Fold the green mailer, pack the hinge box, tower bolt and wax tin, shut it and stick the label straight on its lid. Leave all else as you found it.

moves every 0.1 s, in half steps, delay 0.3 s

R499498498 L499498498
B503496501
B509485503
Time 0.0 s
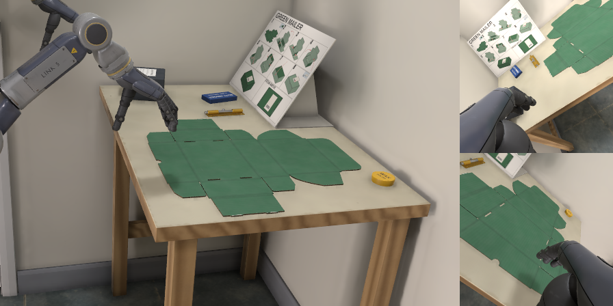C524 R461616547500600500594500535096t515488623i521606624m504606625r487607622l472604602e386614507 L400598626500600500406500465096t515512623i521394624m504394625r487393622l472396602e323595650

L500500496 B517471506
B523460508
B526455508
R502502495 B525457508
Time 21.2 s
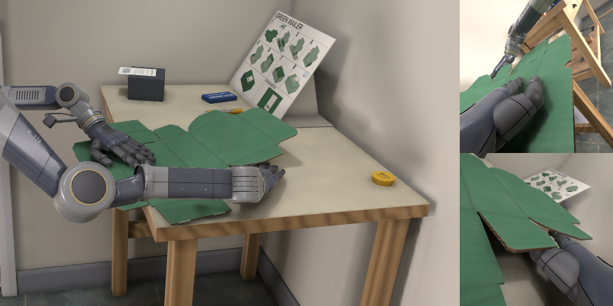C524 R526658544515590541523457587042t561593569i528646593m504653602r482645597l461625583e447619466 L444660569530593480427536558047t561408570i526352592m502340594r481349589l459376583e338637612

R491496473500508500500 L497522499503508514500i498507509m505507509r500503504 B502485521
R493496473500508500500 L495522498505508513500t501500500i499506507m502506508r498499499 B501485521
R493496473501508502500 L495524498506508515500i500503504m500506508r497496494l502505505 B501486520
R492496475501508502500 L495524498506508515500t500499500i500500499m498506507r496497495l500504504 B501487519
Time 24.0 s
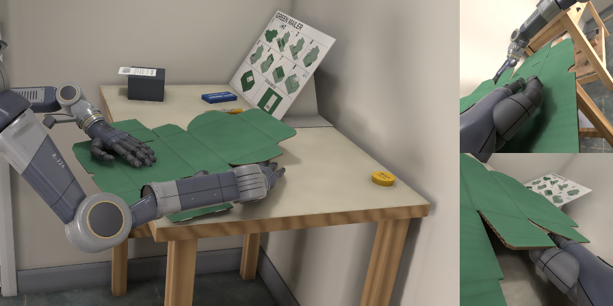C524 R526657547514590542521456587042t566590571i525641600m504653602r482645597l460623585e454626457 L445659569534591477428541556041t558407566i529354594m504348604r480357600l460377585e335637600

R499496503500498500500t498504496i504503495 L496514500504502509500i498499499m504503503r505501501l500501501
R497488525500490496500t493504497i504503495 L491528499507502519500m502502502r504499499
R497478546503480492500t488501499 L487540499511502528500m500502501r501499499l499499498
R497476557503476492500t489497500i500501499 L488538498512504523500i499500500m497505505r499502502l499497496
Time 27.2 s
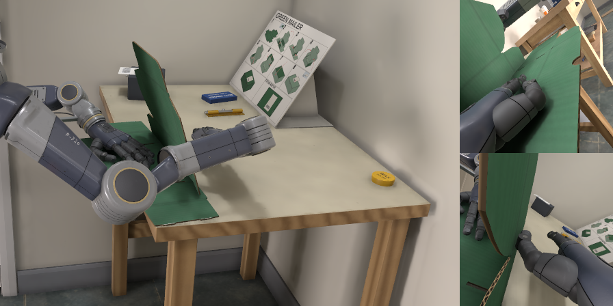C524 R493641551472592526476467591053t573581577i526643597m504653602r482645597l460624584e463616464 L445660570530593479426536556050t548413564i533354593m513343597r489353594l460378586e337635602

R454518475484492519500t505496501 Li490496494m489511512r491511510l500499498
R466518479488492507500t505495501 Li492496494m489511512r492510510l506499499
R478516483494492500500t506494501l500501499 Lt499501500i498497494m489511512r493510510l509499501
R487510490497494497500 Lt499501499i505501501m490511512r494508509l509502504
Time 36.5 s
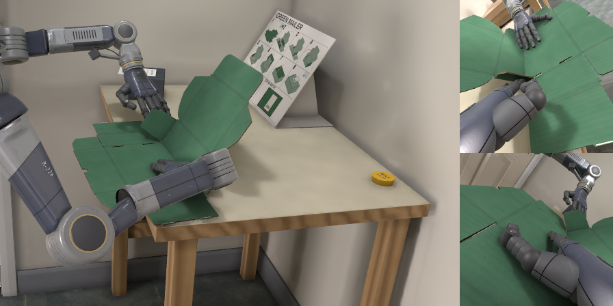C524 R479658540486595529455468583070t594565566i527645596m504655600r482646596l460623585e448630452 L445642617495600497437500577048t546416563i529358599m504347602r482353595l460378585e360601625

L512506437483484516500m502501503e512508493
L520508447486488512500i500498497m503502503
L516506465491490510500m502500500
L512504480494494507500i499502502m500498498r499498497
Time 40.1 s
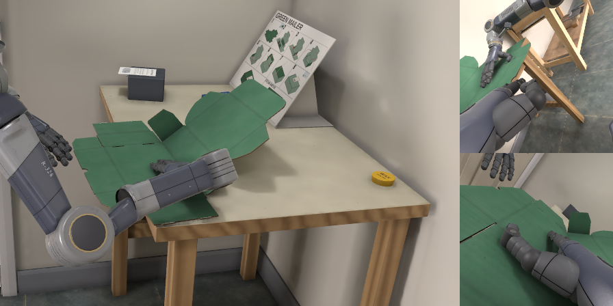C524 R479658540486595529455468583070t594565566i527645596m504656599r482646596l458622586e449630452 L395659562515599492416517552049t546416563i527356597m505347602r482355597l460378585e293610601

L524458501501494502500e528506521
L520440503504498505500l500499499e535510523
L525430507505502507500l499498497
L535430512507504508500l498496495
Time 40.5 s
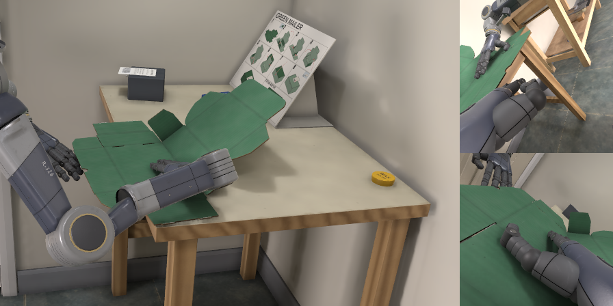C524 R479658540486595529455468583070t594565566i527645596m504655599r482646596l458622586e448630452 L401661563514599492413516547049t546416563i527356597m505347602r482355597l461378586e300613607

L541438516513506506500l497495493
L549446521518506501500l497494492
L555456525521504498500l497494491
L556466527523502497500
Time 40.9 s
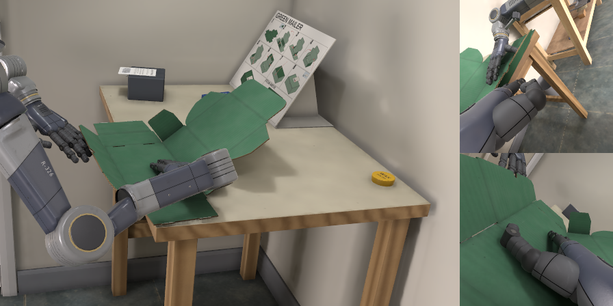C524 R479658540486595529455468583070t594565566i527645596m504655599r482646596l458622586e448630452 L408646566508600498413508549049t546416563i527356597m505347602r482355597l461378587e315613616

L553476526522500496500l496496494
L540484519516500496500l497501501
L523492510510500498500r495497497l500504506
Lr491497497l502504506
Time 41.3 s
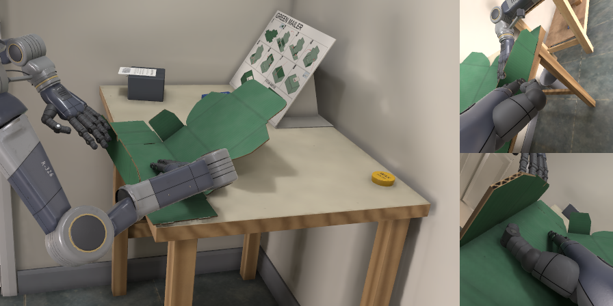C524 R479658540486595529455468583070t594565566i526645596m504655599r481646596l458622586e448630452 L419639572510599514414501552049t546416563i527356597m505347602r486357599l458373578e333608624

Lr489497496l503502504
L492502501496498501500r489496494
L480506497489498504500r490497495
L458508491483500505500r494497495l500500499
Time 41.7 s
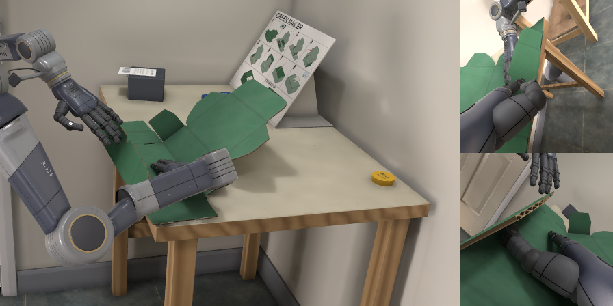C524 R479658540486595529455468583070t594565566i526645596m504655599r481646596l458622586e448630452 L422637573511598518415500552049t546416563i527356597m505347602r482355597l459376584e337607625

L440510490481502506500r500496494l500499498e420510478
L426510499481506507500r507496495l499498497
L421514519484510509500r511499498l499497496
L429518548487516505500r511502503
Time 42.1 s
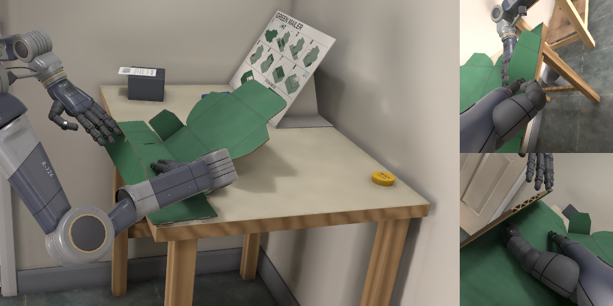C524 R479658540486595529455468583070t594565566i526645596m504656599r481646596l458622586e448630452 L413639570509599507415504553049t546416563i527356597m505347602r476351591l460378586e325609622

L439522574493522503500r504505507l499497496
L454524594494526500500r498505507
L467524601496526500500r495504505l500499499
L480520584497520499500l500501501
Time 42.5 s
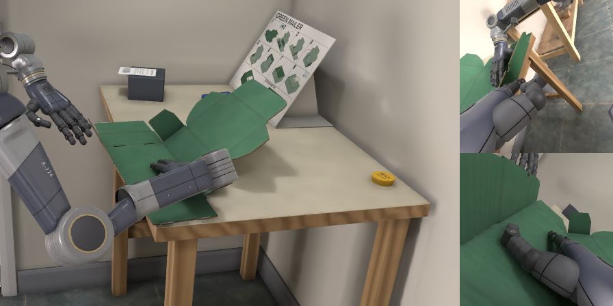C524 R479658540486595529455468583070t594565566i526645596m504655599r481646596l458622586e448630452 L400642578506600498421506561049t546416563i527356597m505347602r487350591l460376584e303607612

L488514556499514498500
L496506527l500501502
L499502507501502502500l501502502
hold
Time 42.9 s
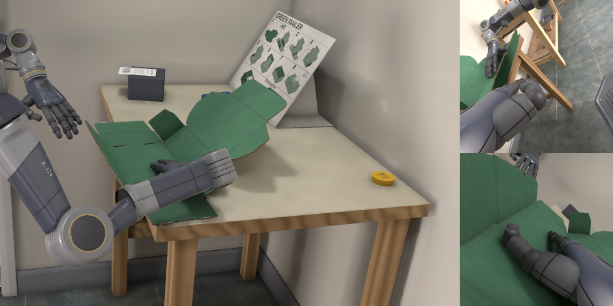C524 R479658540486595529455468583070t594565566i526645596m504656599r481646596l458622586e448630452 L393647597506600494432509573049t546416563i527356597m505347602r483355597l460375583e300607610

Ll500499498
L504500499l499497496
L512502504l499497496
L526502511l499497496
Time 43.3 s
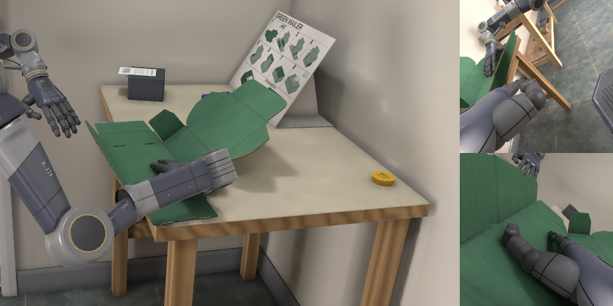C524 R479658540486595529455468583070t594565566i526645596m504656599r481646596l458622586e448630452 L393647599506600494434509574049t546416563i527356597m505347602r483355597l461379587e300607611

L542500518500502500500e539492532
L554498522e550488538
L557494525500502500500l500498496
L556488523503504501500l499497496
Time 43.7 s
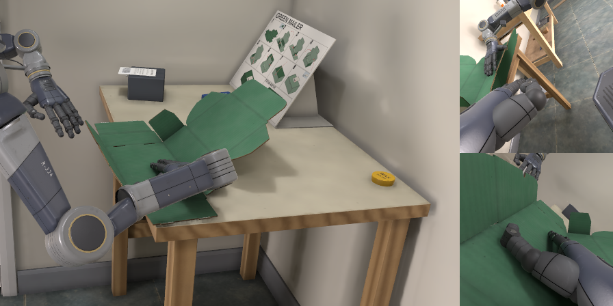C524 R479658540486595529455468583070t594565566i526645596m504656599r481646596l458622586e448630452 L396647600506600494434509574049t546416563i527356597m505347602r483355597l460376585e306606615

L561484519505508502500r499500500l499497496
L566480515507514501500r497499499l500499498
L569480507513522495500r495499499l500501501e580470533
L571482495518528491500r494498498l501503504
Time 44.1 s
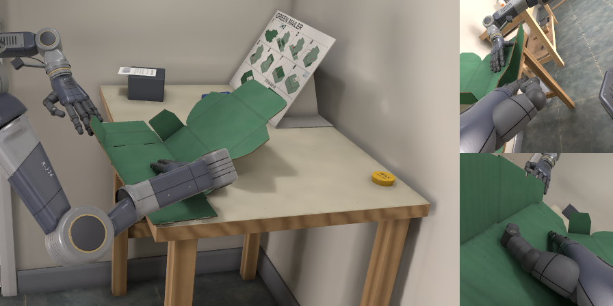C524 R479658540486595529455468583070t594565566i526645596m504655599r481646596l458622586e448630452 L411645606504600495437507578049t546416563i527356597m505347602r484356598l459374581e320604623

L568490481516532487500m497498498r499500500l501503504
L560500472513534484500m496498498r502501501
L546506464507530486500m496498498r503501501
L535508463504524490500i500497496m499499499r502500500e538506498
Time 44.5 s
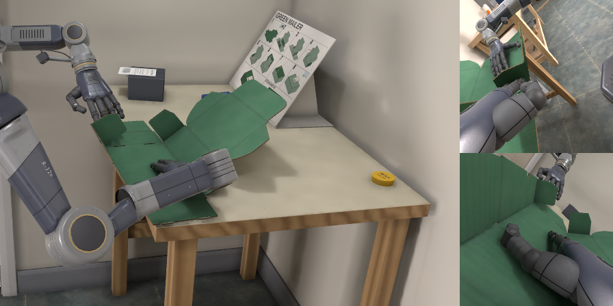C524 R479658540486595529455468583070t594565566i526645596m504655599r481646596l458622586e448630452 L424642607509600504452501588048t546416563i527356597m506349604r479354596l460375583e337599628

L522506470504516494500i500496495m502500500e525502499
L512504480503508497500i500496494r501500500e513500499
Li501497494e504500500
L501502497i501497495
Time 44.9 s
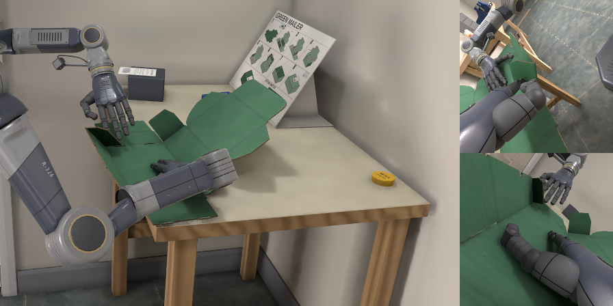C524 R479658540486595529455468583070t594565566i526645596m504656599r481646596l458622586e448630452 L434643599519598506472500596050t546416563i527356596m502346601r482355597l460377585e346600628

L500502500500500500500i502496495
Li503496495
Li503497495
Li503500499
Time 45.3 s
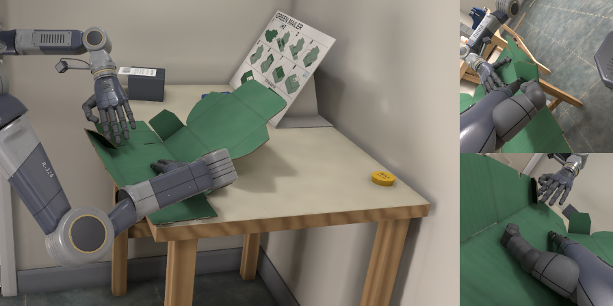C524 R479658540486595529455468583070t594565566i526645596m504656599r481646596l458622586e448630452 L435643598520598506474500596051t546416563i527352592m504347602r482355598l460377585e346600628

hold
Li501500500
Li499498498
L500498500i498497496
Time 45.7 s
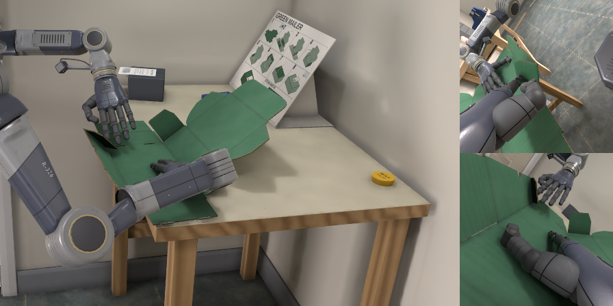C524 R479658540486595529455468583070t594565566i526645596m504656599r481646596l458622586e448630452 L435643598520598506473500596052t546416563i529351590m504347602r482355598l460377585e346600628

L502490499498500501500i497499498
L506476500494498502500i497502503
L511456500490494506500i498503504
L511438500487488510500i501501501e518470508
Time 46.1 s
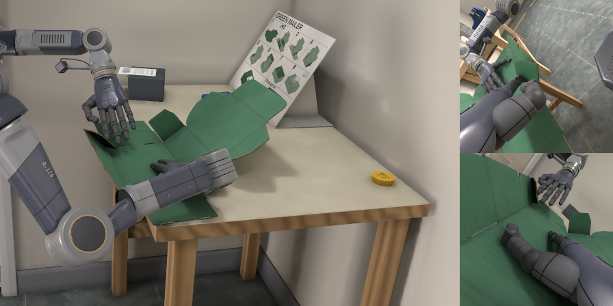C524 R479658540486595529455468583070t594565566i526645596m504656599r481646596l458622586e448630452 L435643598520598506473500596052t546416563i527350588m504347602r482355598l460377585e347600628

L502436495485480510500i502499499e506468509
L491444484487472510500i503498497e483478507
L472458468492460507500i502498498e455488505
L456472455496450506500i501500500e432488503
